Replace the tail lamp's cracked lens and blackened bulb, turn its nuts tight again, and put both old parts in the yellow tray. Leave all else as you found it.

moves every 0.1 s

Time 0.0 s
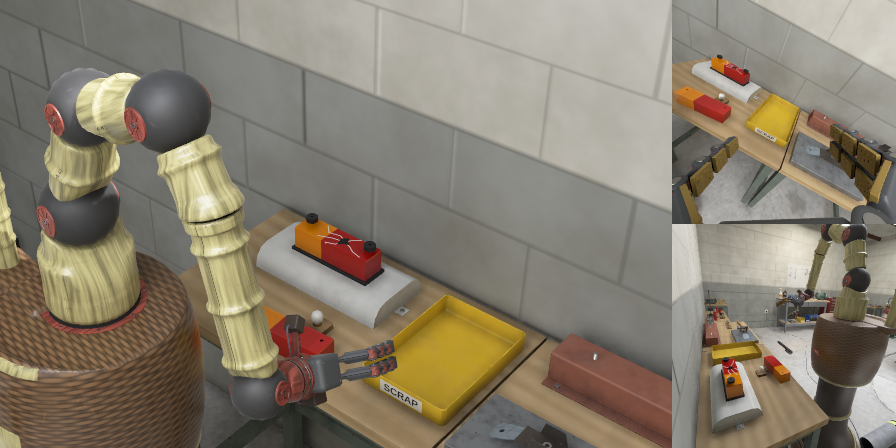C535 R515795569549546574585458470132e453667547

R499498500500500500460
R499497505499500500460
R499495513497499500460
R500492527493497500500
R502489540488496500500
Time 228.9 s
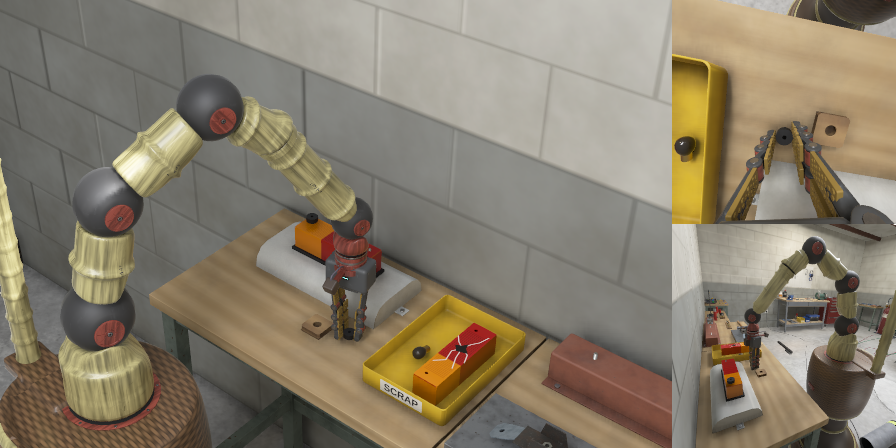C535 R514859663500600499411500545025e454711628

hold
hold
hold
hold
hold
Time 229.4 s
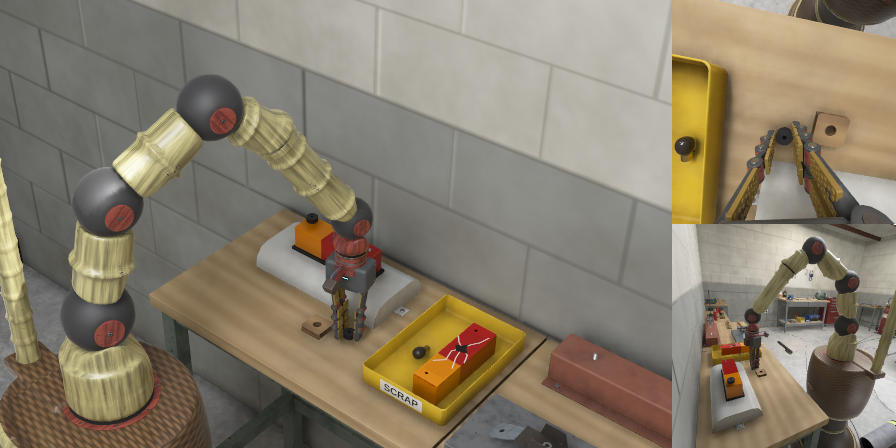C535 R514859663500600499411500545024e454711628

hold
R499494500500494500500
R499489500500486500500
R500480502500475500500
R501473504501465500500
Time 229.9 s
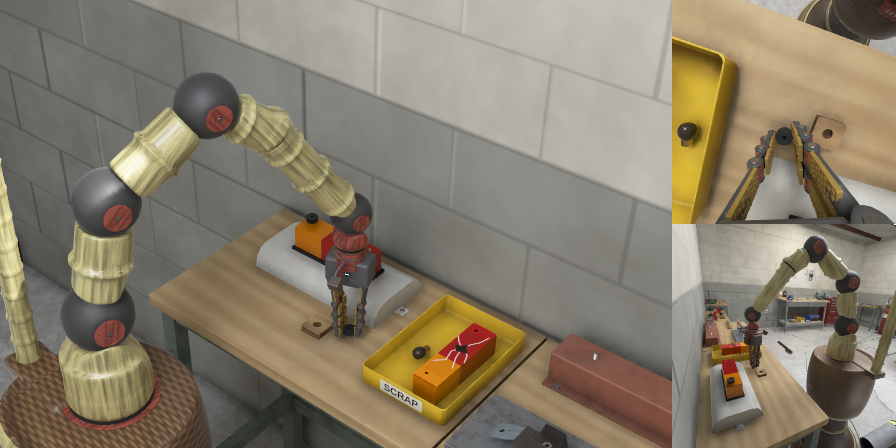C535 R514855663500600499404500527024e452710627

R503464510501456500500
R504460515500452500500
R506456521500450500500
R507456525500449501500
R508460528500449501500
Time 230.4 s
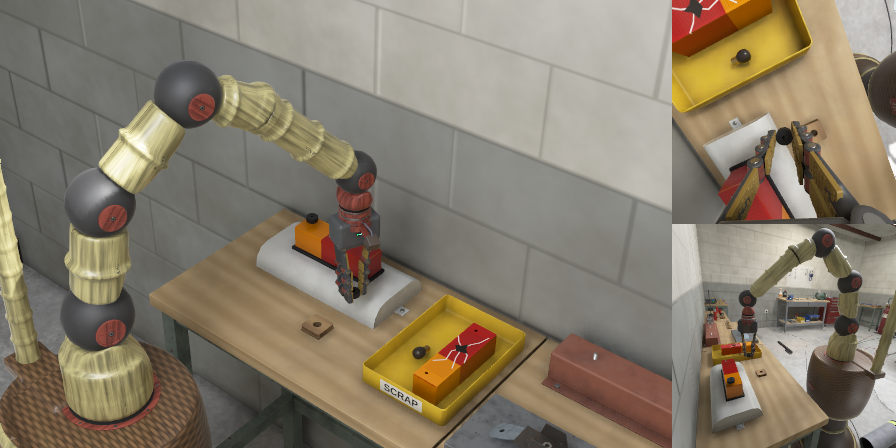C535 R517835672500600500415500447024e446704626

R508466532500449500500
R510476537501449500500
R511485541501449500500
R511495543501452501500
R511499542501456500500
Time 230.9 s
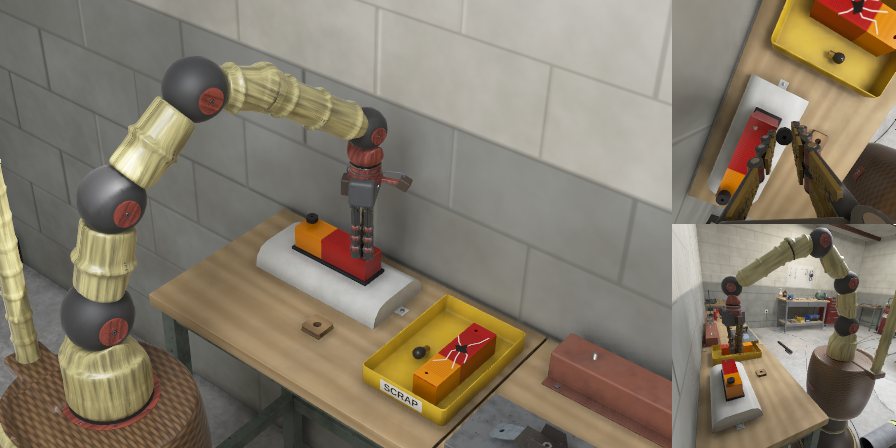C535 R521825689500600499480499402024e449706635

R508503532501466500500
R506504521501476499500
R502504510501487500500
R501503503
R500502499
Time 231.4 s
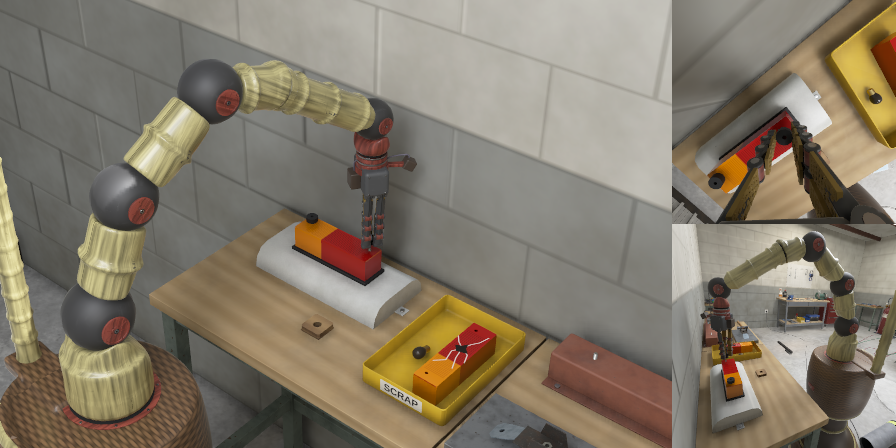C535 R524827703500600500526500403024e453711641

R500501498
hold
hold
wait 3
R500500499
R500502498
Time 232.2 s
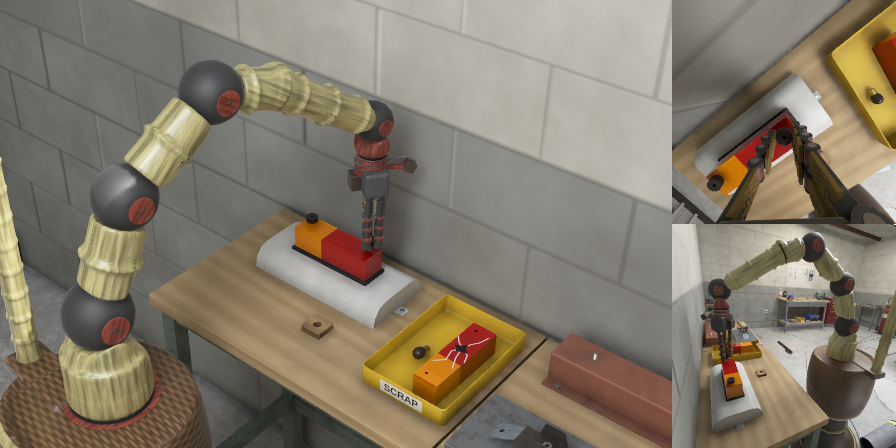C535 R524828703500600500526500403024e453711641

R500505498
R500505499
R500504499
R500502498500503499500
R500501499500521499500
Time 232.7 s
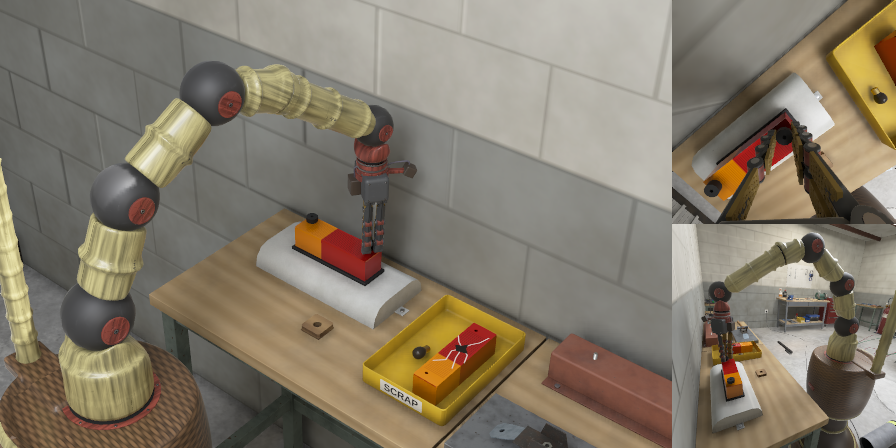C535 R524830702500600500522500402024e454712642

R500502498500540500500
R500502498500550500500
R500501498500553500500
R500501498500553500500
R500501498499550500500
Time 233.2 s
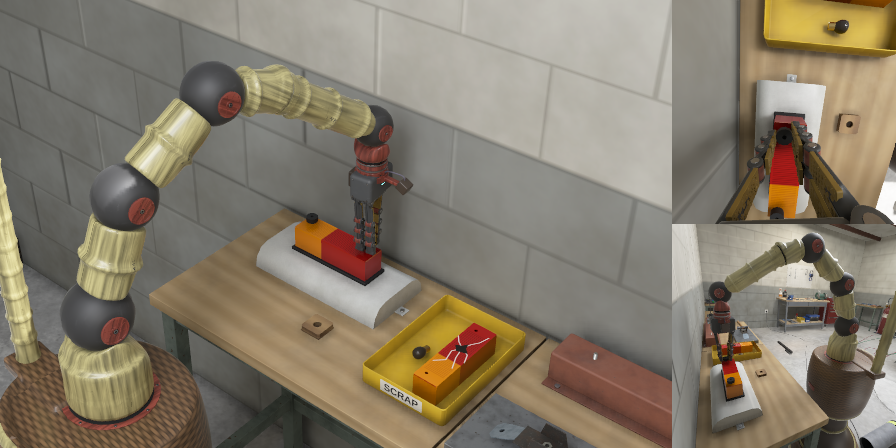C535 R525830702500600500447500415024e454712642

R500501498499533500500
R500501498500514500500
hold
hold
R500498498
R500495498
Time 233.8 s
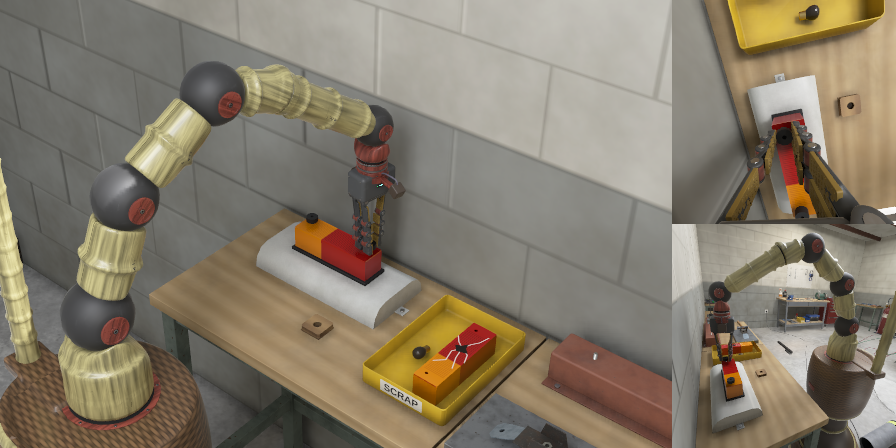C535 R525830702500600500425500434024e454712642

hold
hold
R500495498500524500500
R500495498500548500500
R499495498500560500500
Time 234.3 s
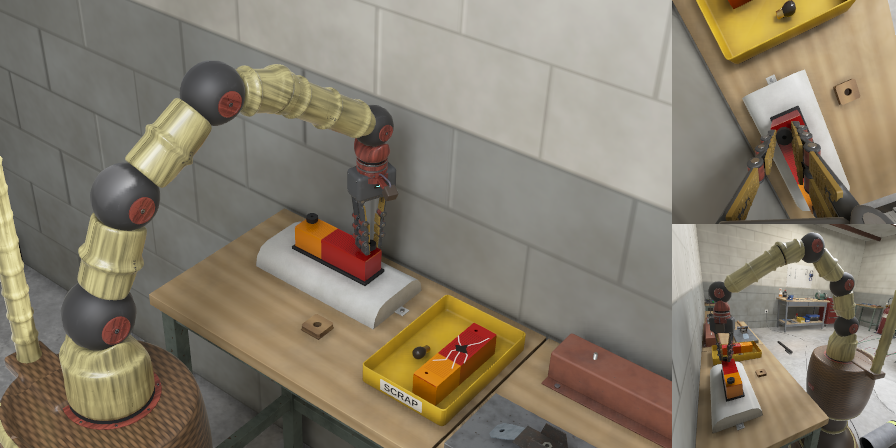C535 R525830702500600500408500461024e453712641

R499495498500560500500
R499496498499561500500
R499496498499561500500
R499496498500561500500
R499496498500561500500
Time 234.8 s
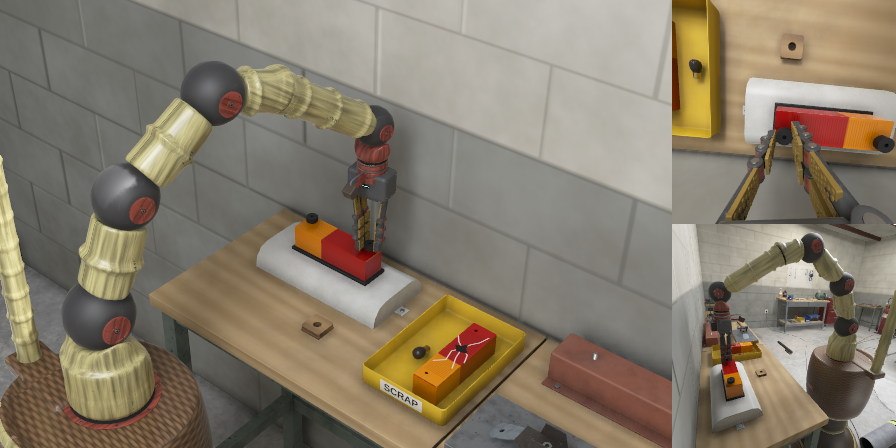C535 R525831702500600500421500561024e453712641

R499496498499561500500
R499496499499561500500
R499497499499561500500
R499497499499561500500
R499497499499561500500
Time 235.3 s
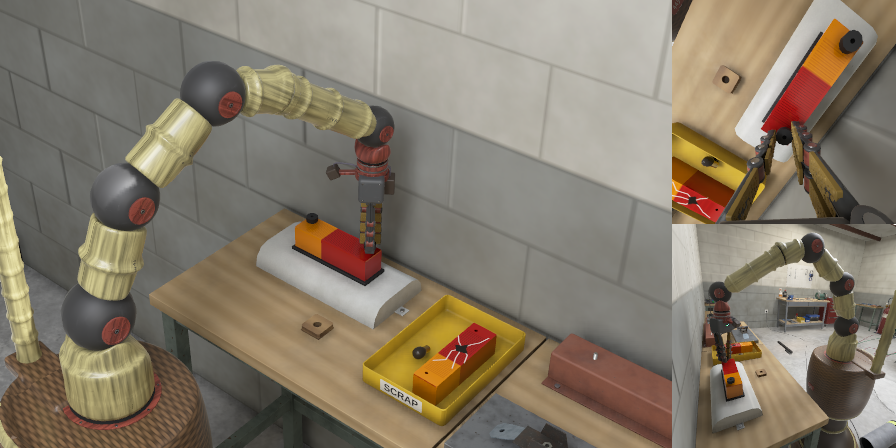C535 R524831702500600500516500599024e453712641

R499497499499561500500
R499497499499560500500
R499497499499560500500
R499498499499561500500
R499498499500561500500
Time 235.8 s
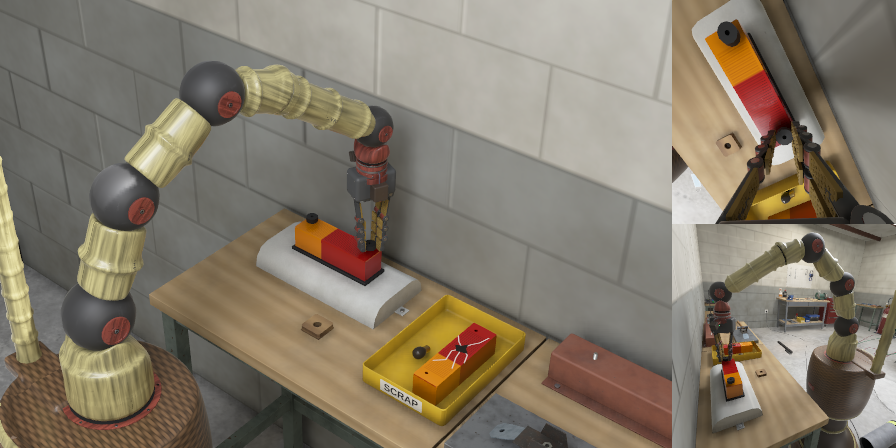C535 R524831702500600500594500533024e453712641

R499498499500560500500
R499498499500556500510
R499498499500537500500
R499498498500516500500
Re506501506
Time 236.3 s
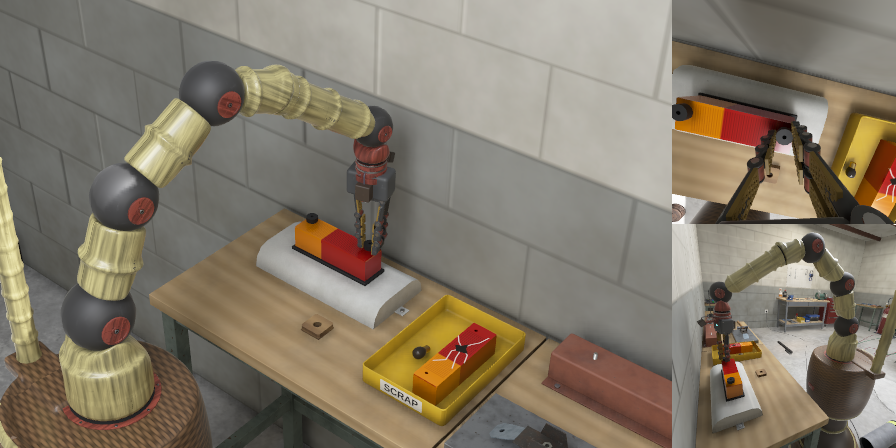C535 R524831702500600501592500460024e453712641

hold
hold
hold
hold
R500498499500475500500
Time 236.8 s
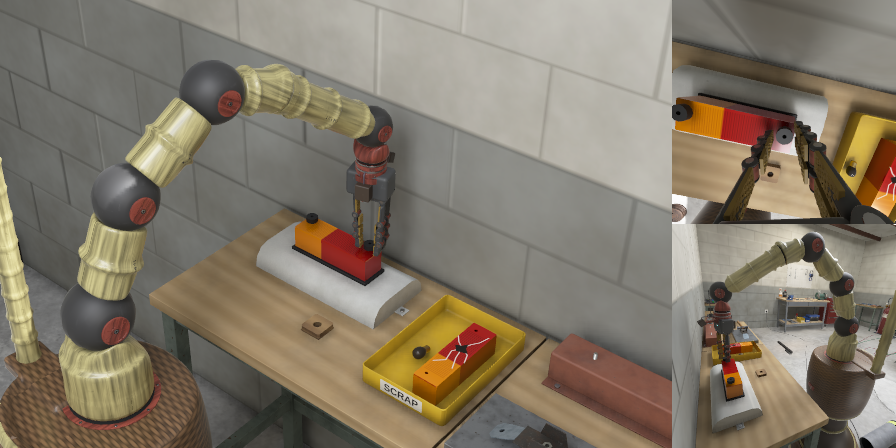C535 R524831702500600500592500461034e453712642

R500498499500450500500
R500499499500437500500
R500499499500436501500
R500498499500436501500
R500498499501437500500
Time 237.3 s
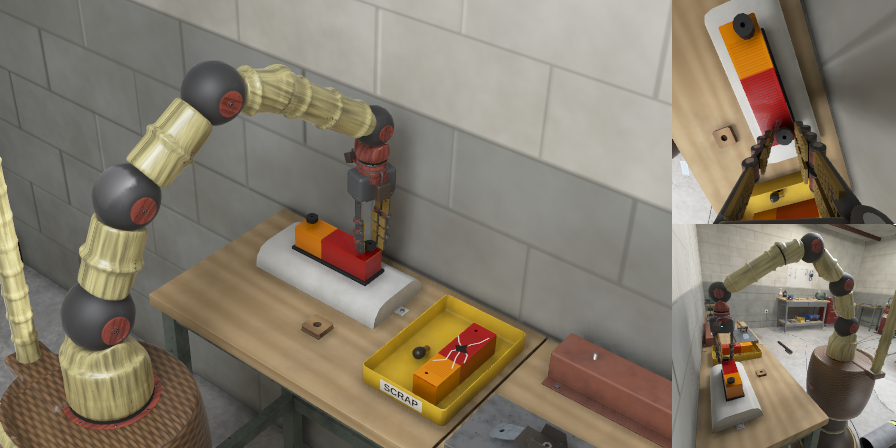C535 R524831702500600500577500564034e454712642

R500498498501437500500
R499498498500436500500
R500498499500436500500
R500499499500436501500
R500499499500437501500
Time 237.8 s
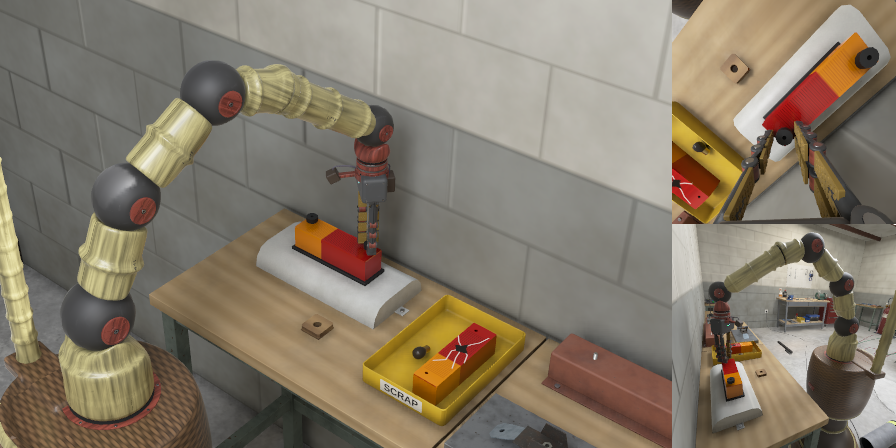C535 R524831702500600499475500597034e454712642

R500499499501437500500
R500498499501437500500
R500498498500436500500
R500498499500436500500
R499499499500436500500
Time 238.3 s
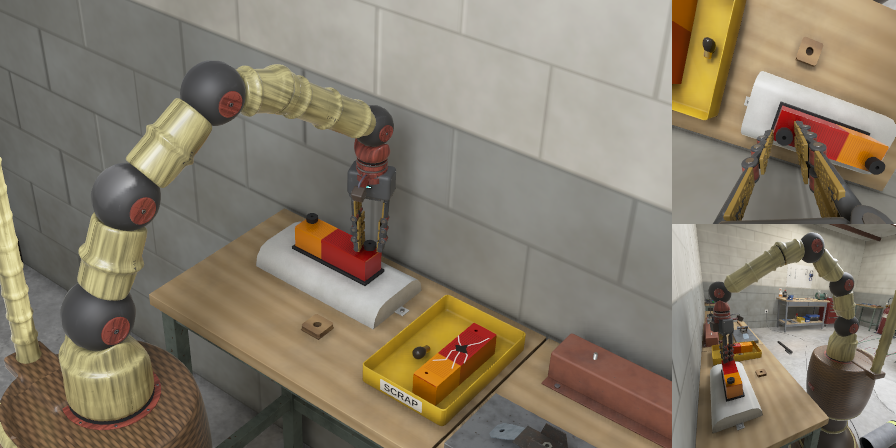C535 R525831702500600500402500520034e454712642

R499499499500437500500
R499499499500437500500
R500498499500436501500
R500498499501436501500
R500498499501437500500
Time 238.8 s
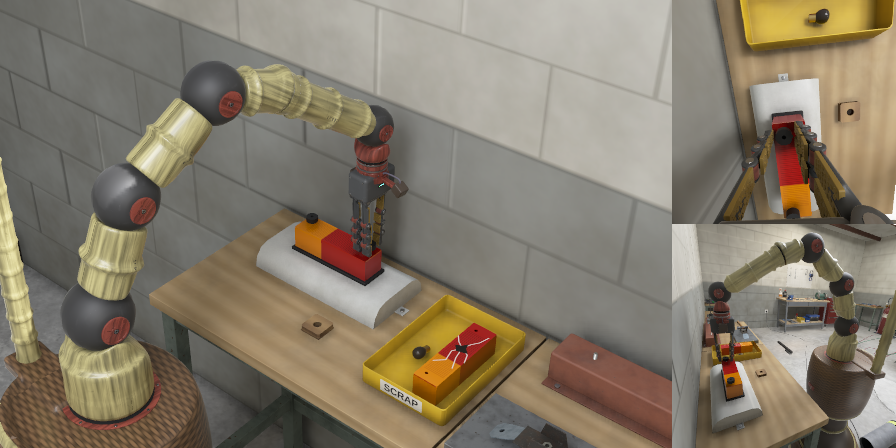C535 R524831702500600500432500427034e454712642

R499499499501437500500
R499498499500436500500
R500499499500440500466
R500499499500461500500
hold
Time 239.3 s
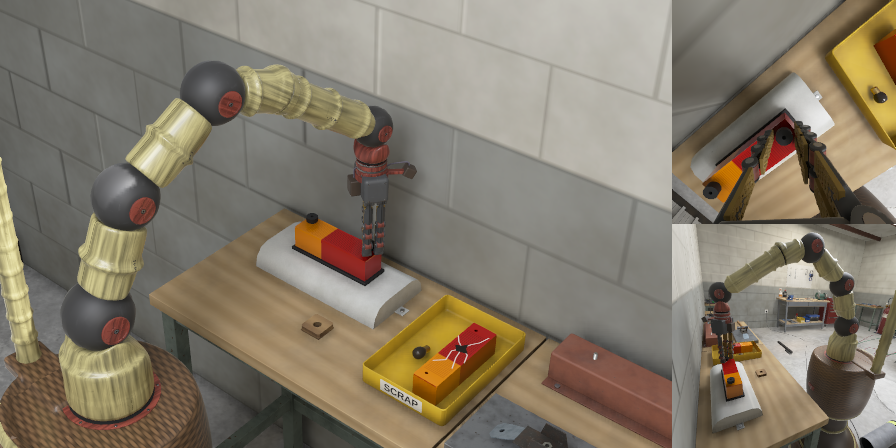C535 R524831702500600500526500403033e454712642

hold
hold
hold
hold
hold
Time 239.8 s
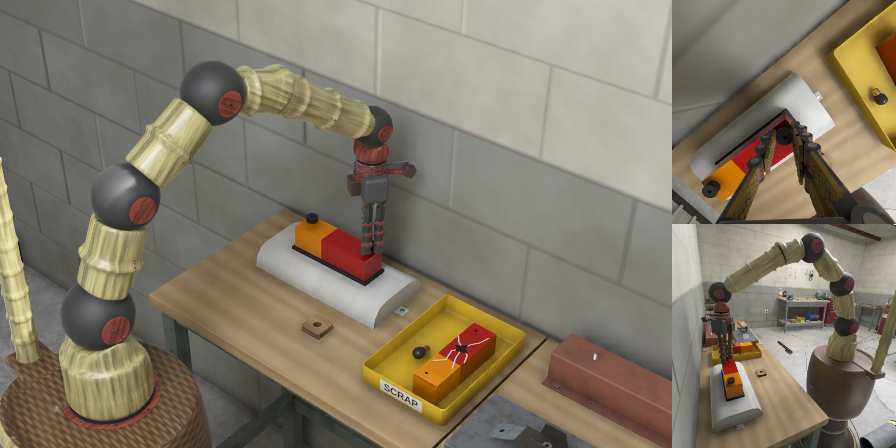C535 R524831702500600500526500403024e454712642

hold
hold
hold
hold
R500498498500524500500
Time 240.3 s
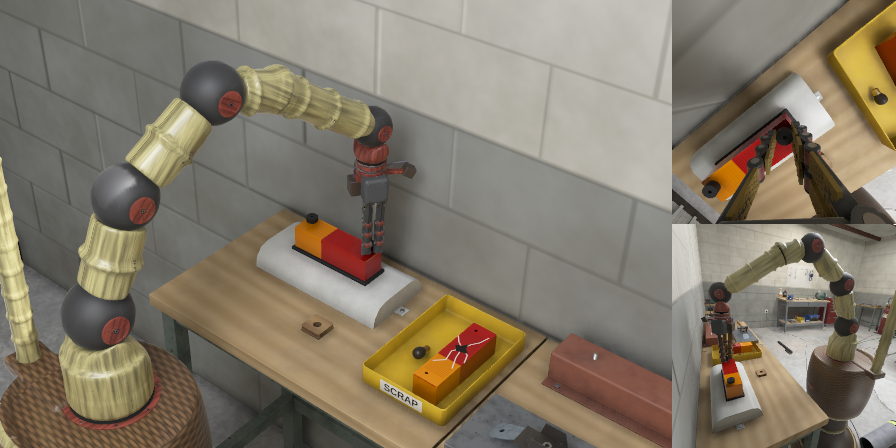C535 R524831702500600500523500403024e453712642

R500498498500549500500
R500498498500563500500
R500498498500564500500
R500498498500564500500
R499498498500564499500
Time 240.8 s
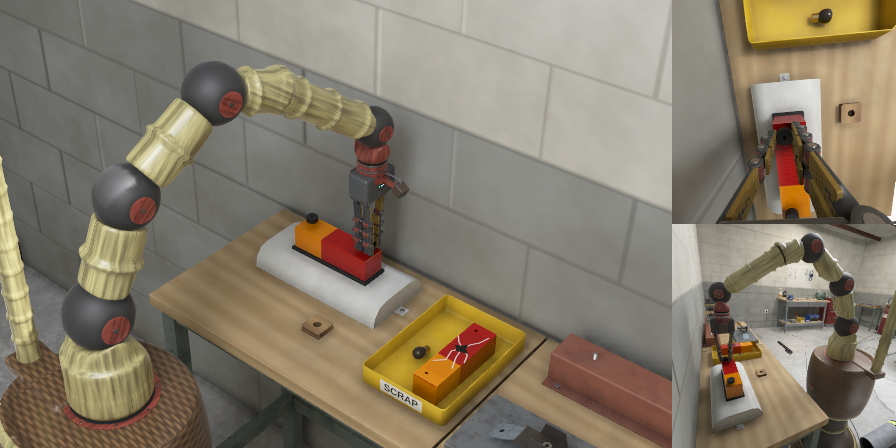C535 R525831702500600500425500434024e454712642

R499498498499564499500
R499498498499564500500
R499498498500564500500
R499498498500564500500
R499498498500564500500
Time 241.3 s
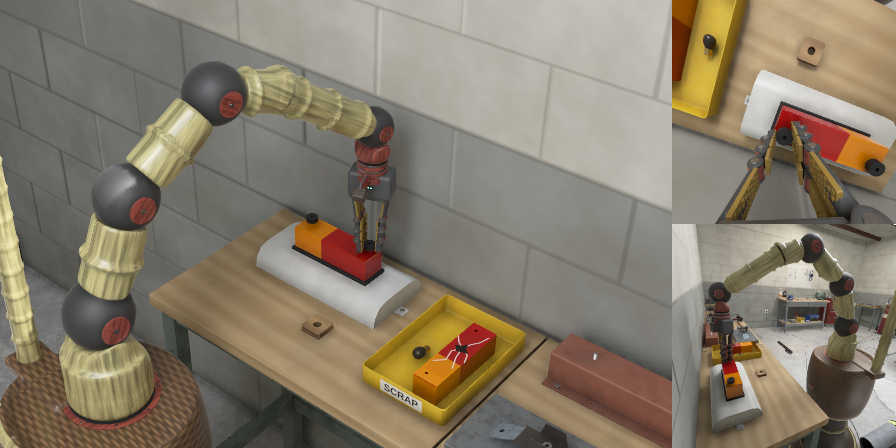C535 R525831702500600500408500539024e454712642

R499498498500564500500
R499498498499564500500
R499498498499564500500
R499498499499565500500
R499498499499564500500
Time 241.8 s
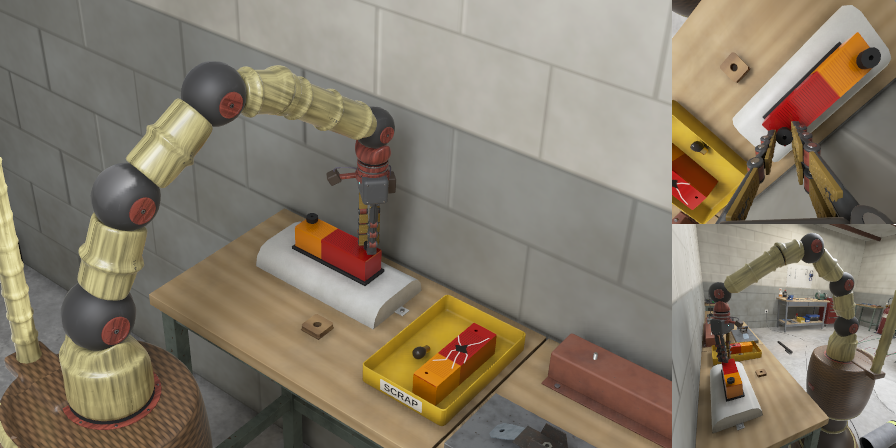C535 R525831702499600500496500600024e454712642

R499498499499564500500
R499498499499563500500
R499498499499563500500
R499498499499564500500
R499498499499564500500
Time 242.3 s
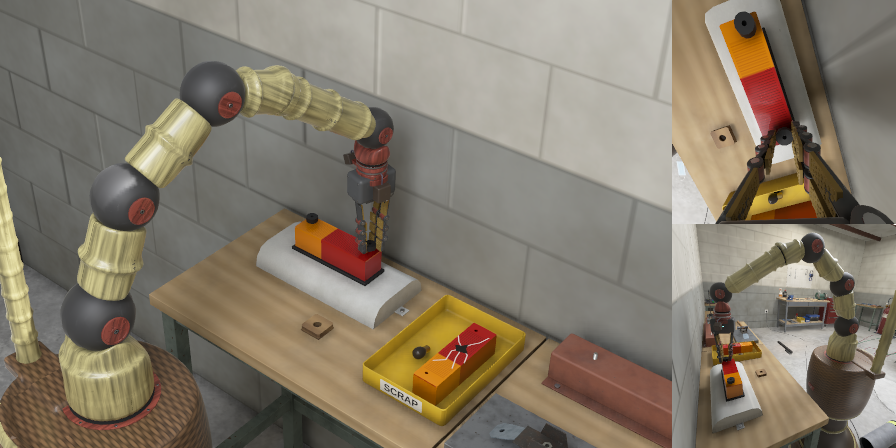C535 R524831702500600501583500557024e454712641

R499498499499564500500
R500498499499563500500
R500498499499559500510
R500498499500539500500
R500498499500516500500
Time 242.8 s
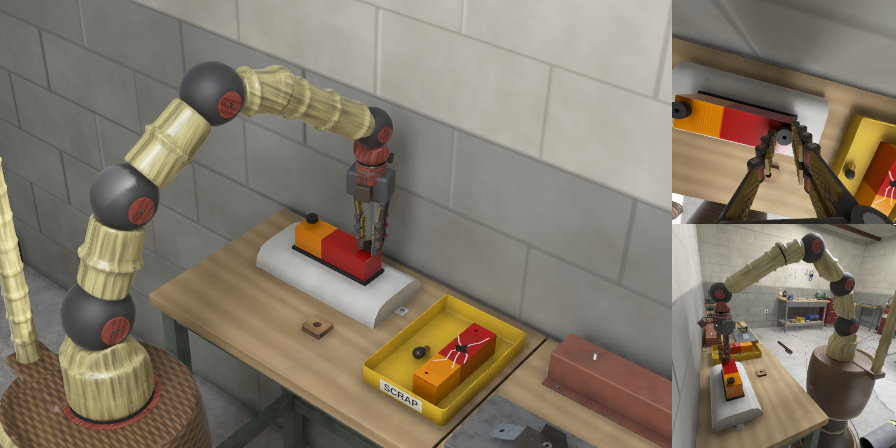C535 R524831702500600501592500460024e453712642

hold
hold
R500498498500500500500
hold
hold
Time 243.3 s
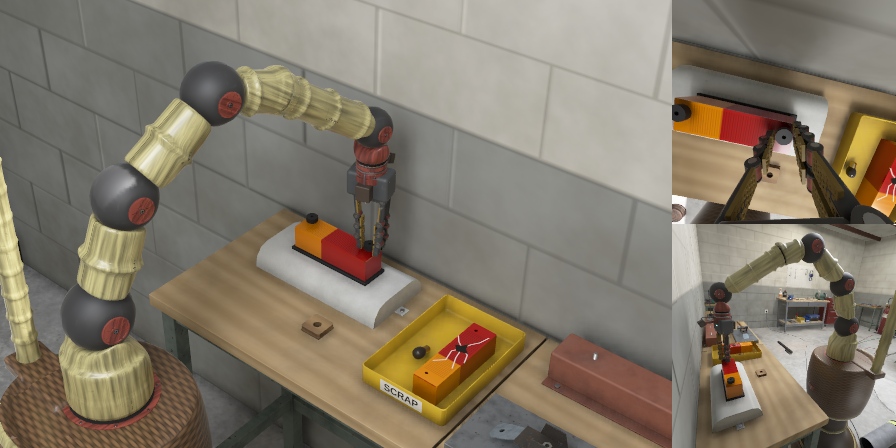C535 R524831702500600500591500459033e453712642

hold
hold
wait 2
R499499499500475500500
R499498499500450500500
R499498499500437501500
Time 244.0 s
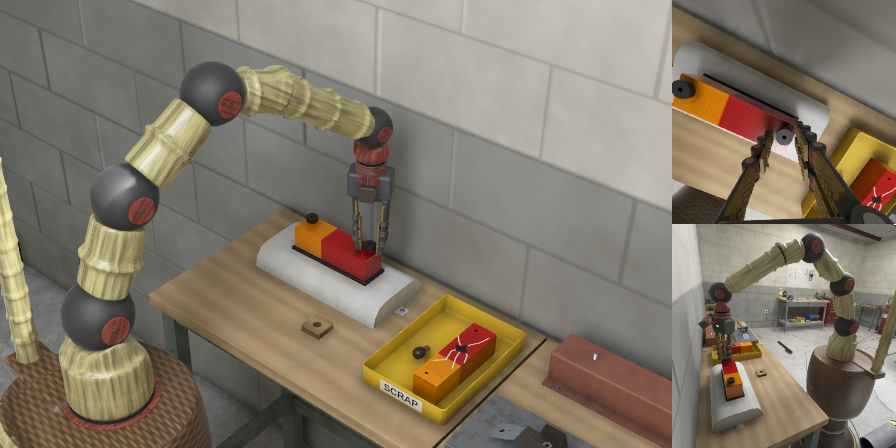C535 R524831702500600500600500491034e453712642

R500498499501437501500
R500499499501437500500
R500499499501437500500
R499498498500436500500
R500498498500436500500
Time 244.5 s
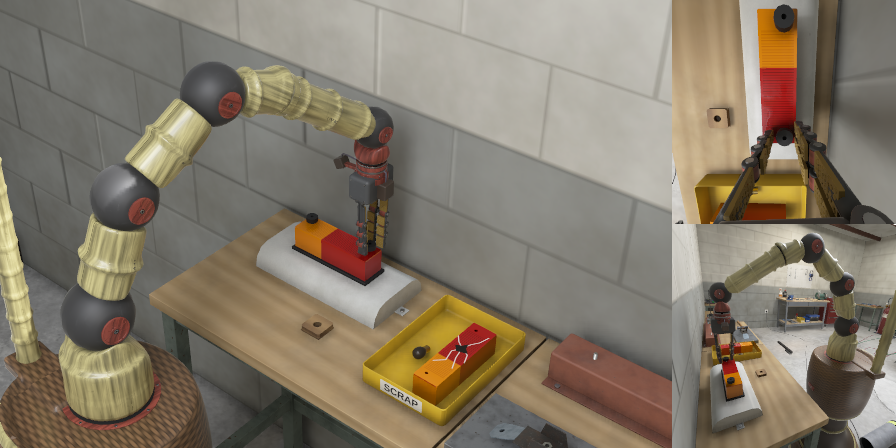C535 R524831702500600500551500586034e454712642

R500498499500436500500
R500499499500437500500
R500499499500437501500
R500498499500436501500
R500498499501436500500
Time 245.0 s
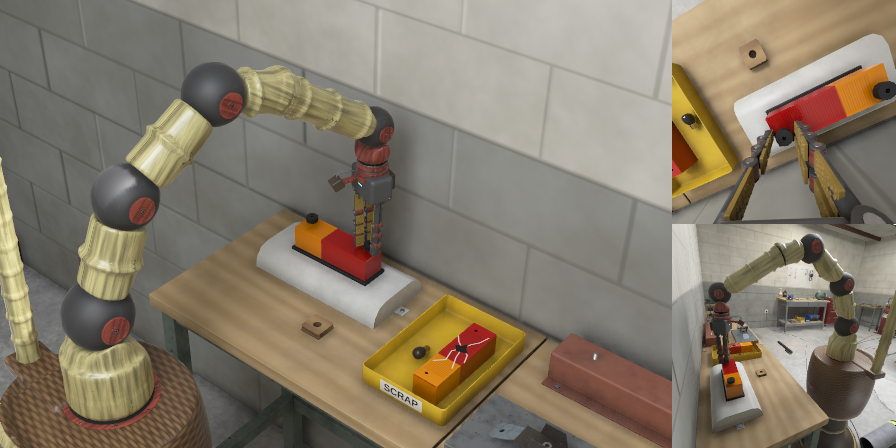C535 R524831702499600499445500583034e454713642

R500498499501436500500
R499498499500437500500
R499499499500437500500
R500499499500437500500
R500498499501436500500
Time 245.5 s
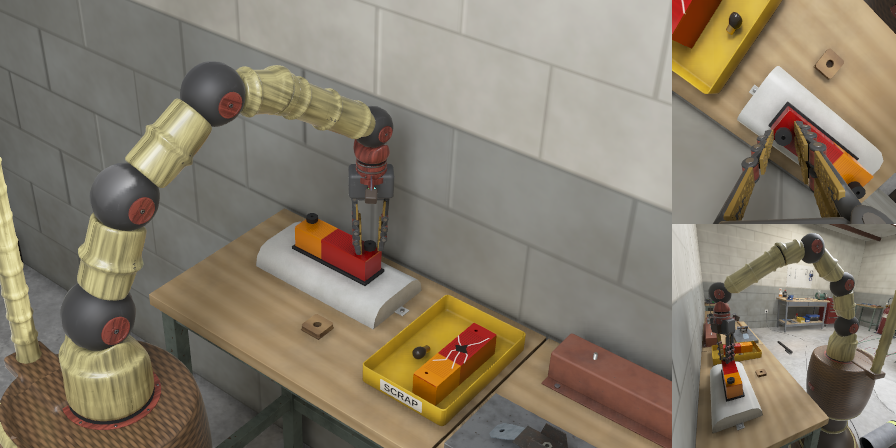C535 R524831702500600499401500486034e454713642

R500498499501436500500
R499498499500436500500
R499499498500437500500
R499499499500437500500
R500499499500437500500
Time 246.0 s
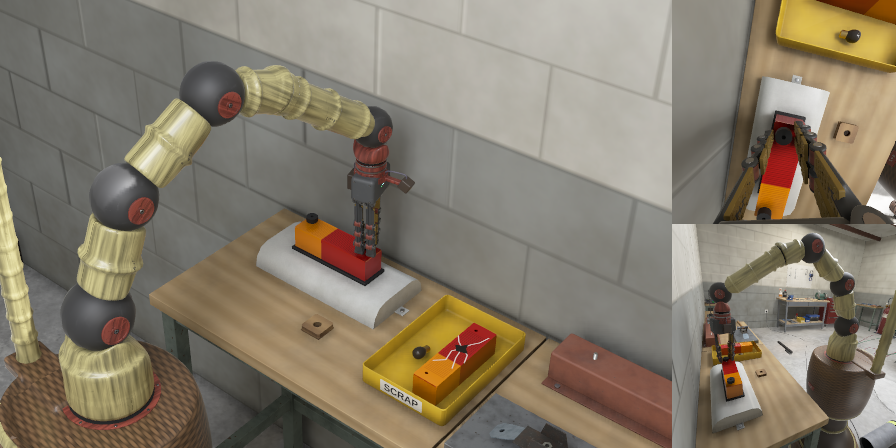C535 R524831702501600500469500405034e453712642

R500498499500440500466
R500498499500461501500
Re505499504
R499499499500498500500
hold
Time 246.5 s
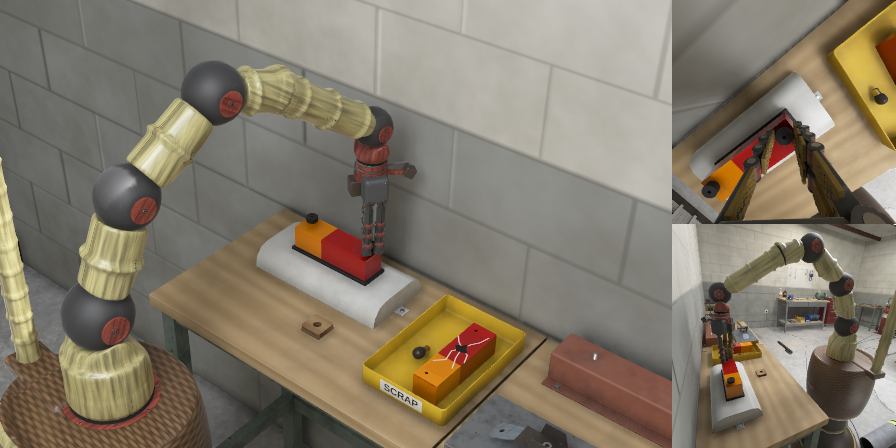C535 R524831702500600500526500403027e454712642

hold
hold
hold
hold
hold
